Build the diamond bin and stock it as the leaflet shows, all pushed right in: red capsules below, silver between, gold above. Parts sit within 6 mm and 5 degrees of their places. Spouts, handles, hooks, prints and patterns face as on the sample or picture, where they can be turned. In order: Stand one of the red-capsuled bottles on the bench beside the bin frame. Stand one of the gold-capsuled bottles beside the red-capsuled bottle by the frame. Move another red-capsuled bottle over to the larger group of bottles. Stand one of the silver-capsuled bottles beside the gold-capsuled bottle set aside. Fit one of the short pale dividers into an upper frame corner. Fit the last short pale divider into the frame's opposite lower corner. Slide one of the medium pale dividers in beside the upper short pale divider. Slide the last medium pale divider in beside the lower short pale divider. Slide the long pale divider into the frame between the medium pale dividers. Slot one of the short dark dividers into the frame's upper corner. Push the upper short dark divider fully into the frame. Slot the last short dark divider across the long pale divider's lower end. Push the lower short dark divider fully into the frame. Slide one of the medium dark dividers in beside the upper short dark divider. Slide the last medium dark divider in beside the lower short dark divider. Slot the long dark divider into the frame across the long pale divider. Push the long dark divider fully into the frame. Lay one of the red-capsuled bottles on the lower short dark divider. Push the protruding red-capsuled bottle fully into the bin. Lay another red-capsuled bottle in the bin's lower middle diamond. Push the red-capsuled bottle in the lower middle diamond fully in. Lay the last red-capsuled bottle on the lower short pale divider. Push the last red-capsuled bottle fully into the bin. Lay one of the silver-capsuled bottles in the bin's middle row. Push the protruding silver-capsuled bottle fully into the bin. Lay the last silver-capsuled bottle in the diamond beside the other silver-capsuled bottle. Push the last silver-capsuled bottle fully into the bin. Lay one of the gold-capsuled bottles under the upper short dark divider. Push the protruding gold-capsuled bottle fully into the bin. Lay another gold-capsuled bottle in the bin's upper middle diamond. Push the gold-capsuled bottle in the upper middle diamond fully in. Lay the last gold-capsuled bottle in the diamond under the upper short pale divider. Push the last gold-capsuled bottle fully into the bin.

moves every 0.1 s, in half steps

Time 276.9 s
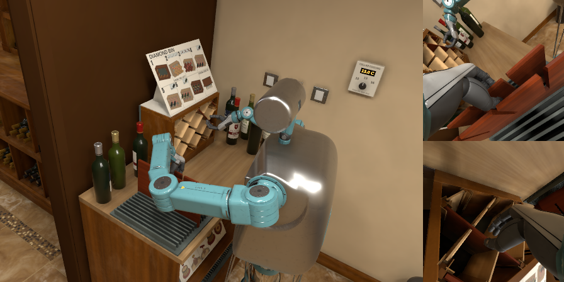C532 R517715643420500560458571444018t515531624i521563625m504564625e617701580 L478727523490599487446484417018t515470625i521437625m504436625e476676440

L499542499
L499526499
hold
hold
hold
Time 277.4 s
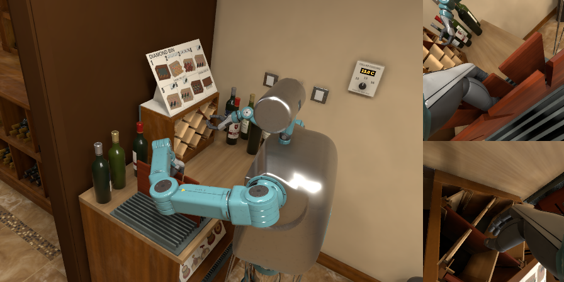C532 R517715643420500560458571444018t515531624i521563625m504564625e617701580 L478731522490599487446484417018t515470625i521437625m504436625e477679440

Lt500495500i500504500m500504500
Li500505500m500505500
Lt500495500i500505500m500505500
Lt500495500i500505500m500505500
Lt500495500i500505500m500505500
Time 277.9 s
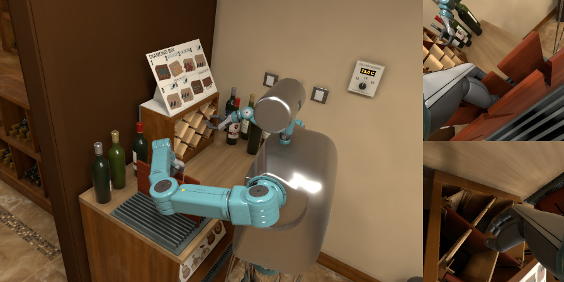C532 R517715643420500560458571444018t515531624i521563625m504564625e617701580 L478731522490599487446484417007t515464625i521442626m504442626e477679440

Lt500500499i500505500m500503500
Lt500493498i500503499m500502499
Lt501485495i499507497m500503498
Lt502478492i499510495m501505497
Li499512495m501506497
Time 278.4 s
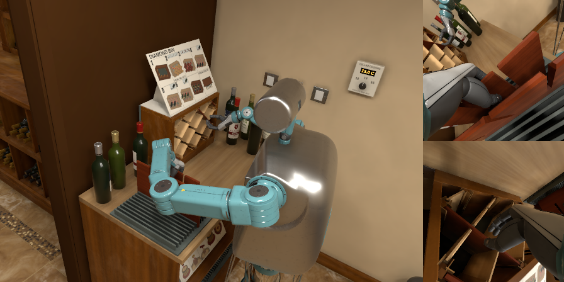C532 R517715643420500560458571444018t515531624i521563625m504564625e617701580 L478731522490599487446484417004t515463624i521444625m504443625e477679440

Lt502480492i499513494m501508496
Li499513495
hold
hold
hold
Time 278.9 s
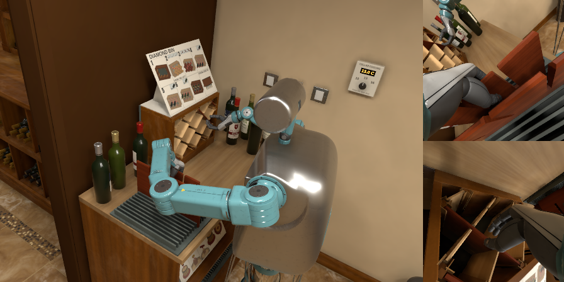C532 R517715643420500560458571444018t515531624i521563625m504564625e617701580 L478731522490599487446484417004t515462624i520444625m505443625e477679440

hold
hold
hold
hold
hold
R519500485t500498500i500502500m500502500 L500486500
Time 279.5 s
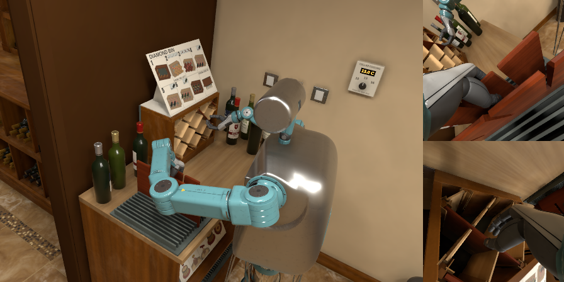C532 R517715643420500560458571444018t515531624i521563625m504564625e617701580 L478731522490599487446484417004t515462624i520444625m505443625e477679440

R530500465503498503500t500495500i500505500m500504500 L500472500
R506506441510492510500 L501458501
R471508425518486516500 L501450501e493470501
R452508416521482521500 L500450500e492468500
R450504412521480524500 L499450499e493470498
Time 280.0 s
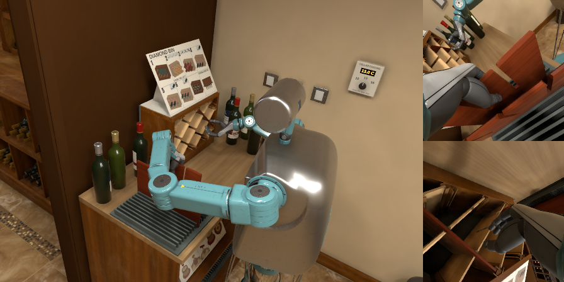C532 R515715626416485552455573448027t515526624i521568625m504567625e622709570 L478721523490599487446484417003t515462624i520444625m505443625e476673440

R462500406518478524500 L500448500
R474494405515474524500 L500446500
R488490402511472526500 L503444500501500499500
R500486400510472524500 L507446502501500496500
R510484401510472524500 L517454506506498489500
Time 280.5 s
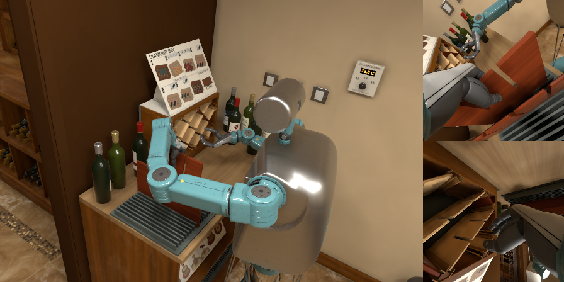C532 R509713599413460529451568446027t515526624i521568625m504567625e620720555 L479707523491599488446485417003t515462624i520444625m505443625e475666440

R515486407507470524500 L527464510512496483500
R515494412505470526500 L531468512514494480500
R514502417505470526500 L528468512514496480500
R512510421508470526500 L527466510516496482500
R509516427508472526500e476518462 L524464510517496483500
